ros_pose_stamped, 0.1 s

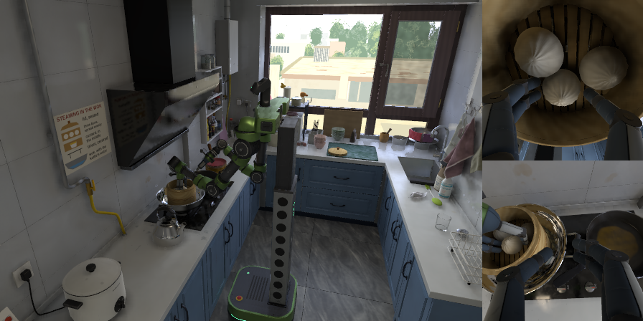R 537 -162 496, 67 0 -74, 1 -100 1, 30, tips 0 -24 146, 12 23 146, -12 23 146. L 596 -5 393, -10 -1 -100, 9 -100 0, 65, tips 0 41 145, 12 -41 146, -12 -41 147. Base. Camera -316 1833 1437, 24 -89 -38, -97 -26 0
right_pose: {position: {x: 0.5365, y: -0.1619, z: 0.4959}, orientation: {x: 0.933, y: 0.004, z: 0.360, w: 0.001}}
right_gripper: {position: 0.0300}
right_thumb: {thumb_x: 0.0000, thumb_y: -0.0242, thumb_z: 0.1455}
right_index: {index_x: 0.0115, index_y: 0.0228, index_z: 0.1461}
right_middle: {middle_x: -0.0115, middle_y: 0.0229, middle_z: 0.1462}
left_pose: {position: {x: 0.5962, y: -0.0051, z: 0.3934}, orientation: {x: 0.998, y: 0.046, z: -0.048, w: 0.002}}
left_gripper: {position: 0.0651}
left_thumb: {thumb_x: 0.0000, thumb_y: 0.0413, thumb_z: 0.1452}
left_index: {index_x: 0.0115, index_y: -0.0410, index_z: 0.1465}
left_middle: {middle_x: -0.0115, middle_y: -0.0409, middle_z: 0.1467}
base: {forward: 0.0000, left: 0.0000, turn_left: 0.000}

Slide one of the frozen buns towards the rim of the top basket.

right_pose: {position: {x: 0.5365, y: -0.1619, z: 0.4958}, orientation: {x: 0.933, y: 0.004, z: 0.360, w: 0.001}}
right_gripper: {position: 0.0294}
right_thumb: {thumb_x: 0.0000, thumb_y: -0.0241, thumb_z: 0.1455}
right_index: {index_x: 0.0115, index_y: 0.0229, index_z: 0.1461}
right_middle: {middle_x: -0.0115, middle_y: 0.0228, middle_z: 0.1463}
left_pose: {position: {x: 0.5961, y: -0.0047, z: 0.3933}, orientation: {x: 0.998, y: 0.046, z: -0.048, w: 0.002}}
left_gripper: {position: 0.0655}
left_thumb: {thumb_x: 0.0000, thumb_y: 0.0415, thumb_z: 0.1452}
left_index: {index_x: 0.0115, index_y: -0.0415, index_z: 0.1465}
